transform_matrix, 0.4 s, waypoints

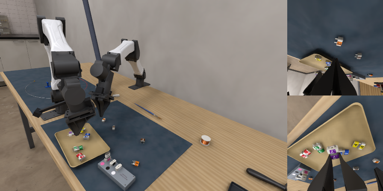R 332 -366 53, 17 24 -96, -86 51 -3, 18. L 287 -221 48, 25 -48 -84, 87 49 -2, 2. Camera 813 -586 439, -57 71 -41, 76 65 8
right matrix: -0.482 -0.859 0.173 0.332 -0.826 0.511 0.238 -0.366 -0.294 -0.028 -0.956 0.053; gripper: 0.018
left matrix: -0.423 0.870 0.253 0.287 0.726 0.492 -0.481 -0.221 -0.543 -0.020 -0.839 0.048; gripper: 0.002

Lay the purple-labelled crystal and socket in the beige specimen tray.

right matrix: -0.489 -0.855 0.172 0.332 -0.823 0.518 0.235 -0.367 -0.290 -0.027 -0.957 0.049; gripper: 0.008
left matrix: -0.420 0.871 0.255 0.287 0.729 0.491 -0.476 -0.221 -0.540 -0.014 -0.841 0.046
